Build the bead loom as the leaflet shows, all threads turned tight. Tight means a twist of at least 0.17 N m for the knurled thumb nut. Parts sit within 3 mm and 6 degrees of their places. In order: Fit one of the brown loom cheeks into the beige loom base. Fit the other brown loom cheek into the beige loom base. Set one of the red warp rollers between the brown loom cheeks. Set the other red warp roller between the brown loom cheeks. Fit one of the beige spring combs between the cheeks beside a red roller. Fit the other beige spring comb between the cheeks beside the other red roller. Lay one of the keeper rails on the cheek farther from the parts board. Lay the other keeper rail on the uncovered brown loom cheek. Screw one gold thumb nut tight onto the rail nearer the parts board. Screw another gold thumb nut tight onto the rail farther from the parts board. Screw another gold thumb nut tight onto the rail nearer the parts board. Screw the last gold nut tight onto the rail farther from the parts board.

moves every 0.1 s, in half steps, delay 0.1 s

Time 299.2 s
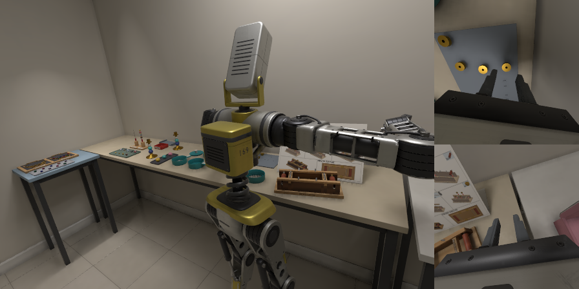C518 R661596455545570555578500437029e600554362 L561632618500600500582500558041e502576576

hold
L500522500
L498544500
L498556498
L500554500
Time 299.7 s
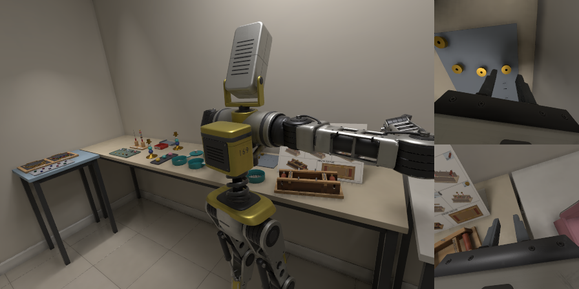C518 R661596455545570555578500437029e600554362 L561638618500600500582500558041e503579575

L500542500
L500528500
L500514500
hold
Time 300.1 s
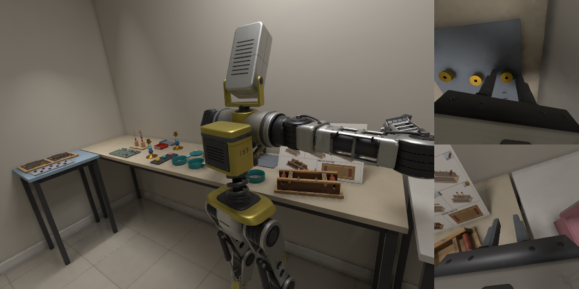C518 R661596455545570555578500437029e600554362 L561646618500600500582500558041e505581574

hold
L500500500500500500460
hold
hold
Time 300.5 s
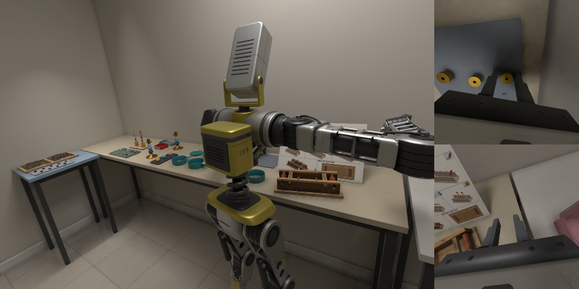C518 R661596455545570555578500437029e600554362 L561646618500600500582500558023e505581574

hold
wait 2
L497470493500494500500
L493440484500486500500
L483424462500470498500
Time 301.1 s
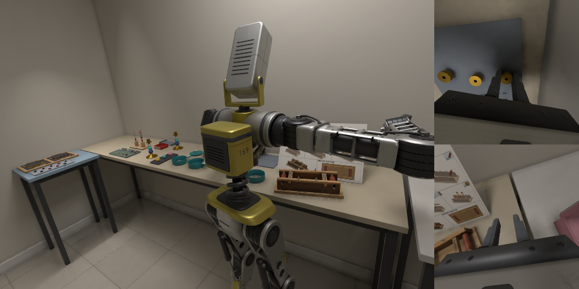C518 R661596455545570555578500437029e600554362 L560642617500600501580500560022e501580575

L474424436498452500500
L467424424498442500500e432490513
L467422420498438500500e441486510
L468420418498438500500e452486506
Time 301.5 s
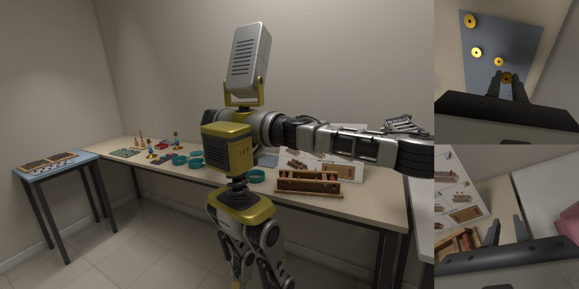C518 R661596455545570555578500437029e600554362 L555625603501600501553499585022e486578578

L468420418498438502500e460472508
L472426417496438501500e465458511
L481434414496438499500e475448513
L497450407498436500500e494454511
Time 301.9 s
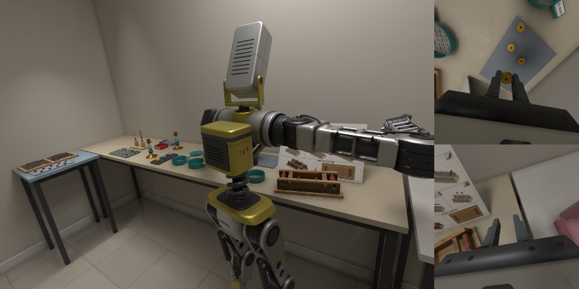C518 R661596455545570555578500437029e600554362 L549609586501600501510499599022e478570580

L510466400498436500500e519464508
L526482393498438502500e542474506
L539494392496438499500e558480504
L543500388498438500500e576484499
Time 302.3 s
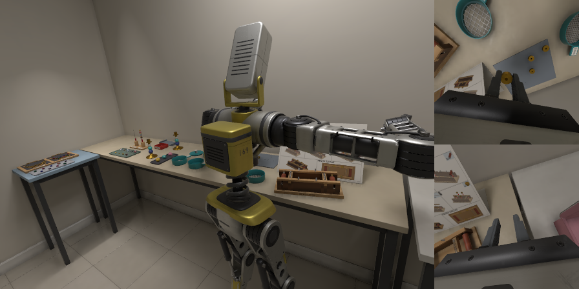C518 R661596455545570555578500437029e600554362 L552602564500600501464499593022e486564581

L543500388498438500500e583484494
L543498388498438500500e586488489
L543500390498436500500e594486480
L546506395498436500500e595482473
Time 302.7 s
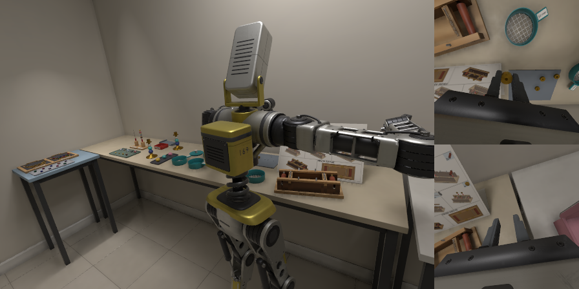C518 R661596455545570555578500437029e600554362 L561602540500600500426500568022e506561579

L552510405498436500500e595490462
L564520419500438498500
L575534432500438498500
L585544444498438498500
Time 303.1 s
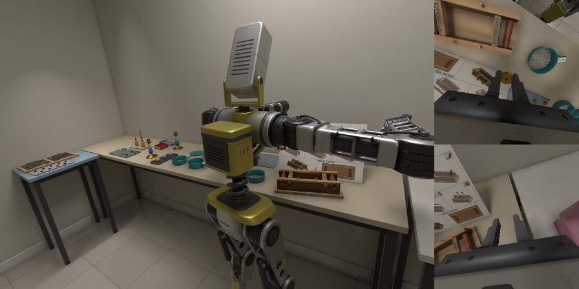C518 R661596455545570555578500437029e600554362 L572605522500600501405499532022e521560572

L591550453498436498500
L596552460500436498500
L595554462500440500500
L578544469500450498500
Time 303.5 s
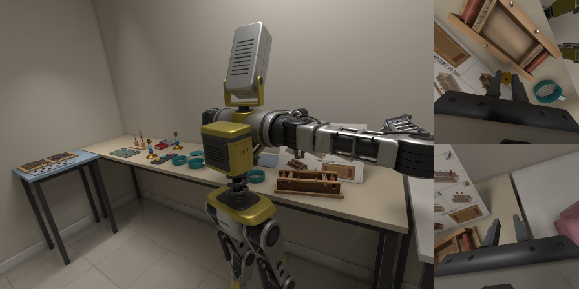C518 R661596455545570555578500437029e600554362 L594617510499600501402499480022e541567554

L553532478500464498500
L529516490498480498500
L511506498
hold
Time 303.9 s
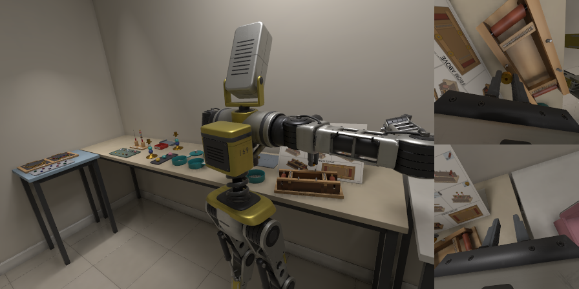C518 R661596455545570555578500437029e600554362 L604622506500600500409500459022e545569548

hold
L504506491
L510512482
L508516483
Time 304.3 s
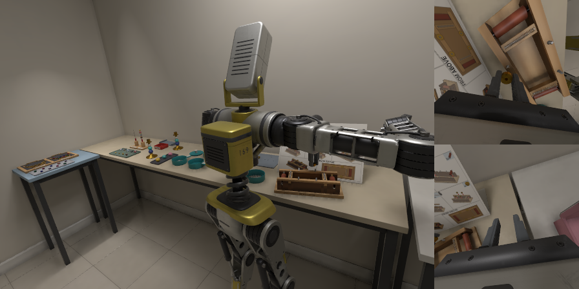C518 R661596455545570555578500437029e600554362 L604623505500600500409500459022e546570546

L504518493
L500518500
L500518502
hold
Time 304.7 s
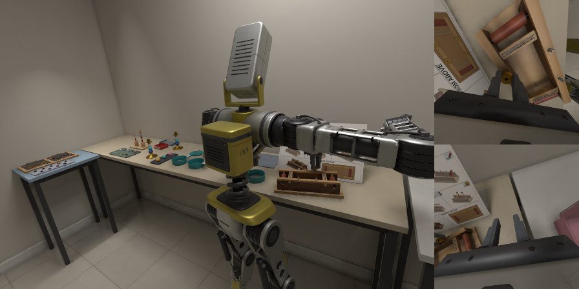C518 R661596455545570555578500437029e600554362 L605627503500600500409500459022e546572545

L500504502
hold
hold
L500502502502548500500
L500502502502594500500
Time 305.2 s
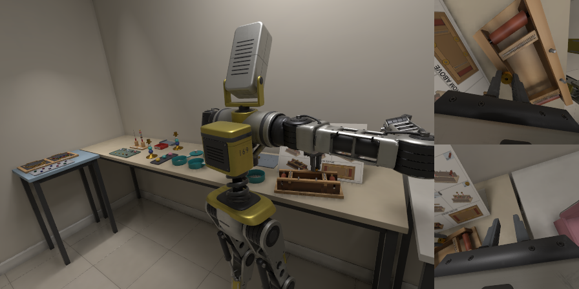C518 R661596455545570555578500437029e600554362 L605628503500600499409500459022e546572545

L500502502502612500500
L502502502502614500500
L502502502502614500500e504484501
L502502502502614500500
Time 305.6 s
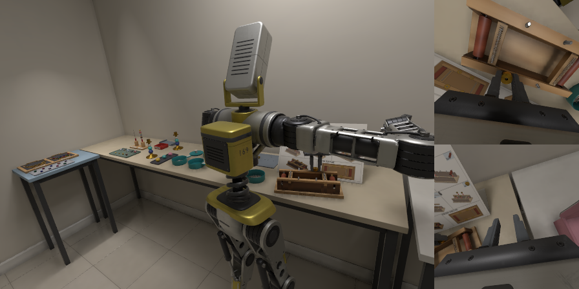C518 R661596455545570555578500437029e600554362 L605628503500600500410500543022e547570545

L502502502502614500500
L502502502500614500500
L502502502500614500500e502486502
L504502501502614500500
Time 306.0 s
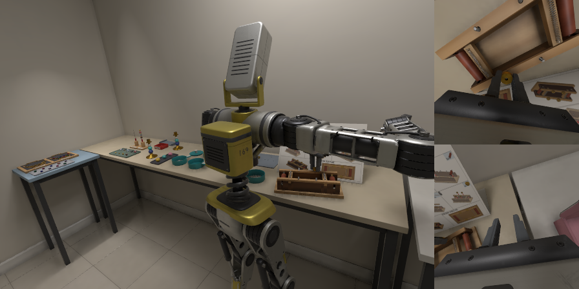C518 R661596455545570555578500437029e600554362 L605628503500600500463500593022e547569546

L504502501502614500500
L504502501500614498500
L502502500500614498500e502490502
L502502500500616500500
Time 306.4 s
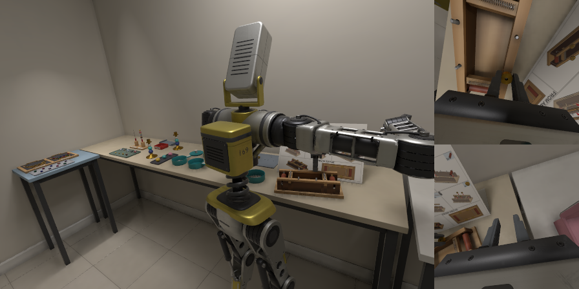C518 R661596455545570555578500437029e600554362 L605628503500600500554500584022e547566546

L502502498500616500500
L502502498500614500500
L502502498500614500500e502490498
L502502498500614500500
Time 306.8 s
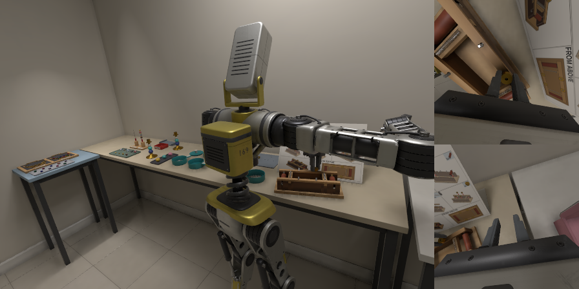C518 R661596455545570555578500437029e600554362 L605628503500600500599500514022e548564546

L500502498500614500500
L500502498500614500500
L500502498502614500500e500492500
L500502498502614500500
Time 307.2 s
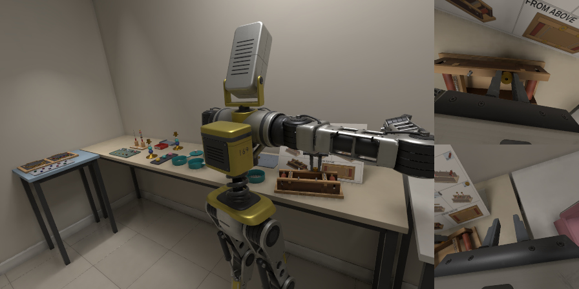C518 R661596455545570555578500437029e600554362 L605628503500600500583500443022e548564546

L500502500500614500500
L500502500500614500500e500492502
L498502500502614500500
L498502500502606500500
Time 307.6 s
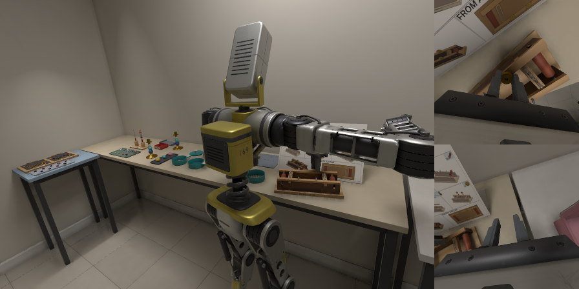C518 R661596455545570555578500437029e600554362 L605628503501600500501500400022e548562546

L500500500500566500500
L500500502500524500500
hold
hold
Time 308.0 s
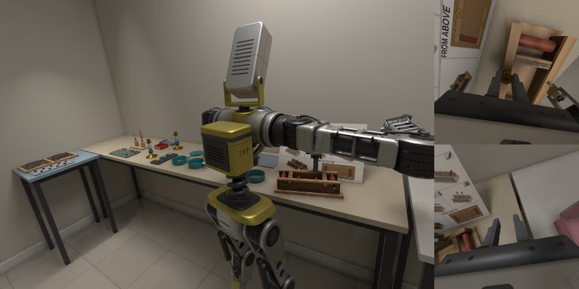C518 R661596455545570555578500437029e600554362 L605628503501600500462500407022e548562546

L500502502500450500511
L500502502500400500500e500498500
L500500502500380500500
L500498498500380500500
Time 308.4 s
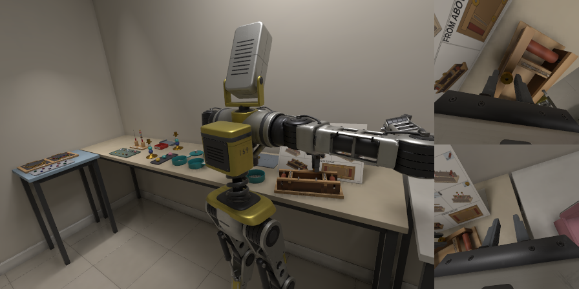C518 R661596455545570555578500437029e600554362 L605628504500600500508500400033e548562546

L500500498500380500500
L500500500500380500500
L500500500498380500500e500504500
L500500500498380500500
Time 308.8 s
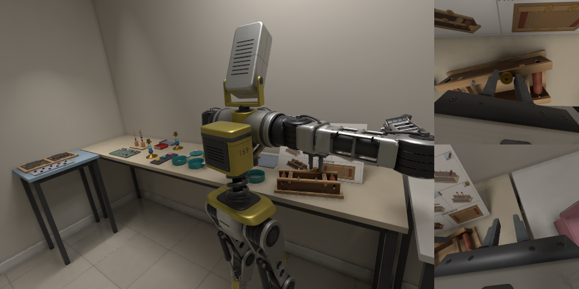C518 R661596455545570555578500437029e600554362 L605628503500600500583500444033e548564546

L500500500500380500500
L500500500500380500500e500502500
L500500500500380500500
L500500500500380500500
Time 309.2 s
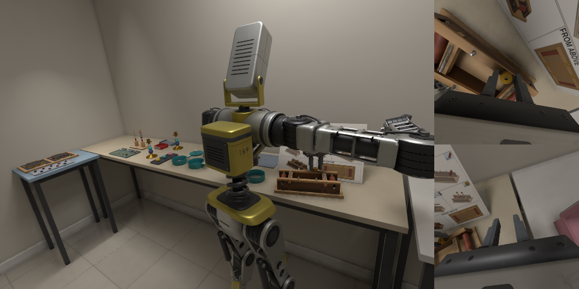C518 R661596455545570555578500437029e600554362 L605628503500600500595500530033e548565546

L498500500500380500500
L500500500500380500500e498504500
L500500500500380500500
L500500500500380500500
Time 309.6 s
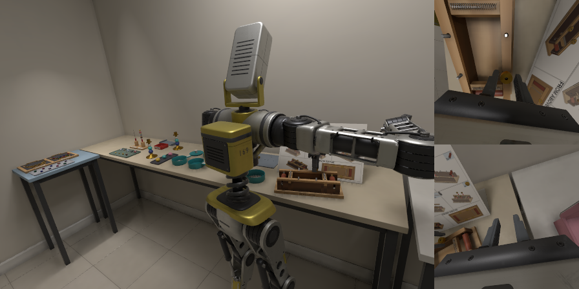C518 R661596455545570555578500437029e600554362 L605628503500600500536500593033e547566546

L500502500500380500500
L500500500500380498500e498506502
L500500498500380498500
L500500500498380500500
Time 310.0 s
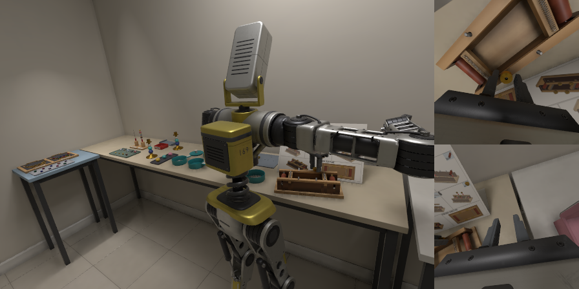C518 R661596455545570555578500437029e600554362 L605628503500600501459499591033e547568545

L500500500498380500500e498510500
L500500500500380500500
L500500500500380498500
L500500500500386498500e498510500
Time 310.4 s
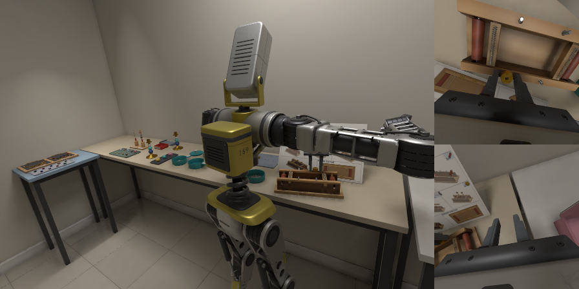C518 R661596455545570555578500437029e600554362 L605628503500600500401500514033e547571545

L500500500500408500500
L500500500500436500481
L500500500500466500500
L500500500
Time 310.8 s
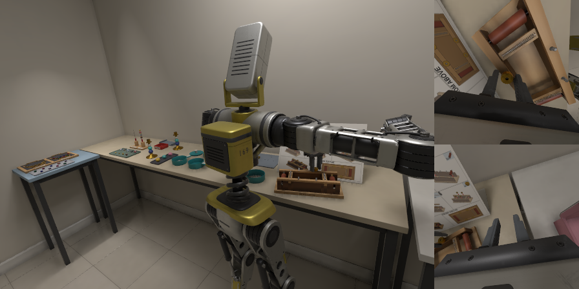C518 R661596455545570555578500437029e600554362 L605628503500600501411500455023e546573545

L500500500500498500500
L500500500500508500500
L500500500500548500500
L500500500500590500500
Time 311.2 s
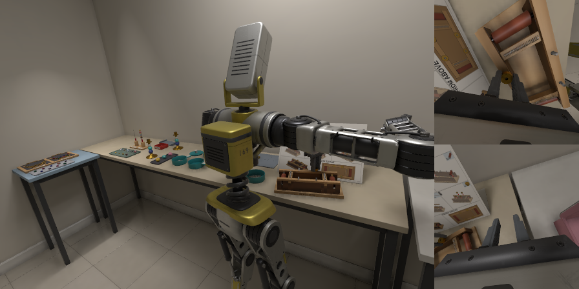C518 R661596455545570555578500437029e600554362 L605628503500600500409500459022e546572545

L500500500500612500500e501484504
L500500500500616500500
L500500500500614500500
L500500500502614500500
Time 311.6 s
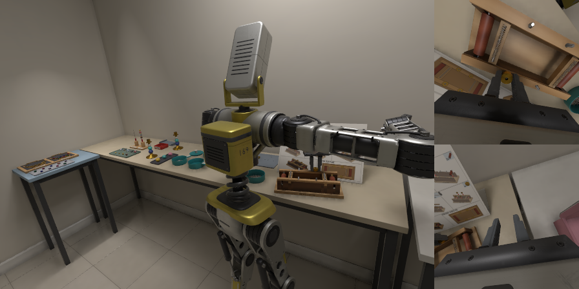C518 R661596455545570555578500437029e600554362 L605628503500600500408500539022e547570546

L500500500502616500500e504484501
L500500500502616500500
L500500500502614502500
L500500500502614502500
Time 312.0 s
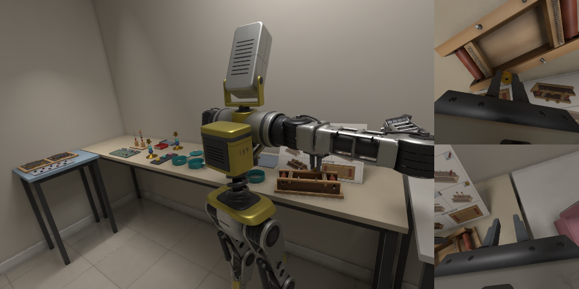C518 R661596455545570555578500437029e600554362 L605628503501600500469500595022e547568546

L500500500502616500500e502488500
L500500500500616500500
L500500500502614500500
L500500500502614500500
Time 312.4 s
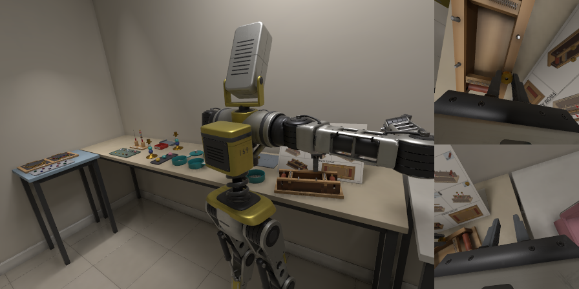C518 R661596455545570555578500437029e600554362 L605628503500600500552500586022e547566546

L500500500500616500500e502488500
L500500500500616500500
L500500500502616500500
L500500500502614500500
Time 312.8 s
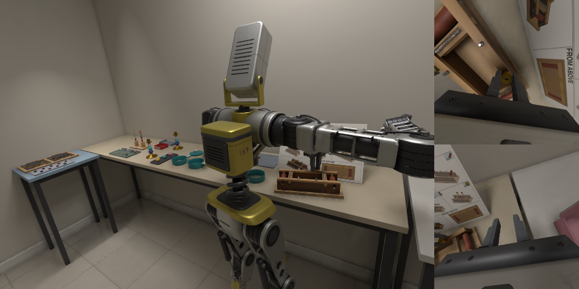C518 R661596455545570555578500437029e600554362 L605628503500600500599500517022e548564546

L500500500500614500500e502492500
L500500500500616500500
L500500500502616500500
L500500500502614500500
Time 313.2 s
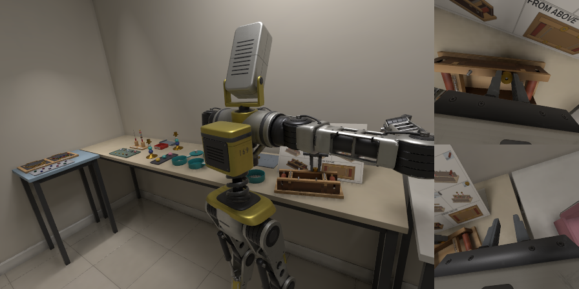C518 R661596455545570555578500437029e600554362 L605628503500600500583500445022e548563546

L500502500502614500500e500492500
L500502500500616500500
L500502500502616500500
L500502500502608500500
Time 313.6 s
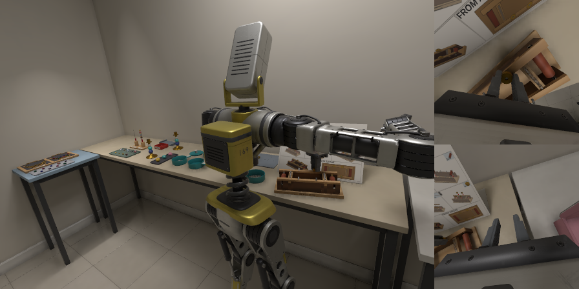C518 R661596455545570555578500437029e600554362 L605628503501600500513500401022e548562546

L500500500500568500500
L500500500500524500500
hold
hold
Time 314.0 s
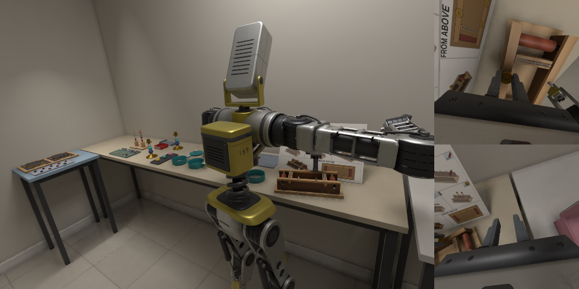C518 R661596455545570555578500437029e600554362 L605628503501600500462500408022e548562546

L500500500500450500511e502494498
L500500500500400500500
L500500500500382500500
L502500500500380500500e500502498
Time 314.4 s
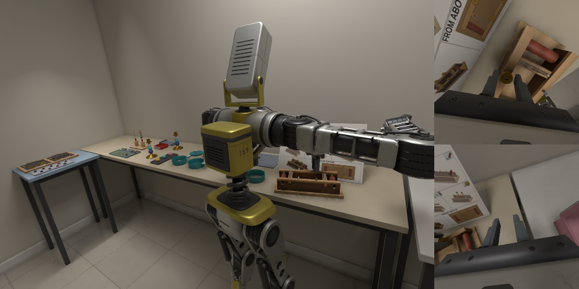C518 R661596455545570555578500437029e600554362 L605628503500600500508500400033e548563546

L500502502500380500500
L500500500500380500500
L500500500498380500500
L500500500500380498500e500502500
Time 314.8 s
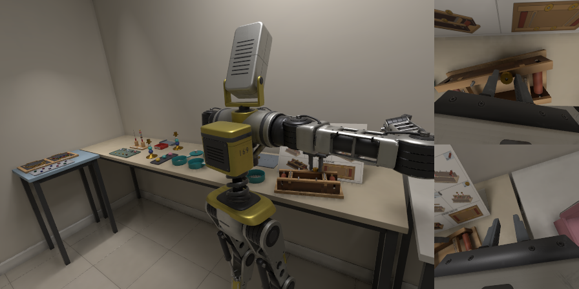C518 R661596455545570555578500437029e600554362 L605628503500600500583500444033e548564546

L500500500500380500500
L500500500500380500500
L500500500500380500500e500504498
L500500500500380500500
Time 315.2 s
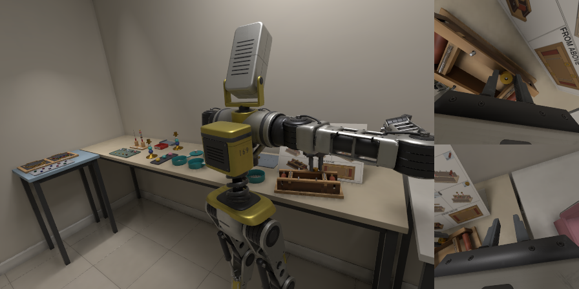C518 R661596455545570555578500437029e600554362 L605628503500600500598500519033e548565546

L500500500500380498500
L500500500498380498500e497506504
L500500500498380500500
L500500500500380500500
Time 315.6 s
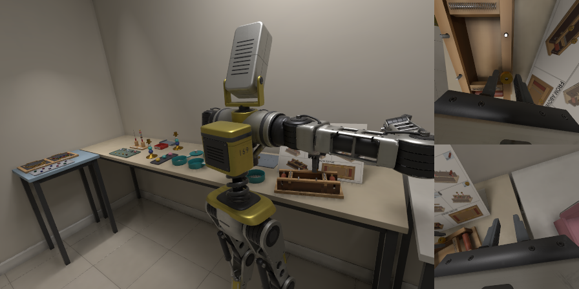C518 R661596455545570555578500437029e600554362 L605628503501600500536499593033e547566546

L500500500500380500500
L500500500498380500500e498506502
L500500500498380500500
L500500500500380500500
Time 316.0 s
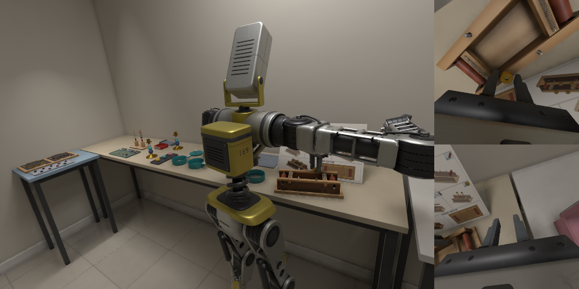C518 R661596455545570555578500437029e600554362 L605628503500600500450500586033e547568546

L500500500500380500500
L500500500500380500500e498506500
L500500500500380498500
L500500500500384498500
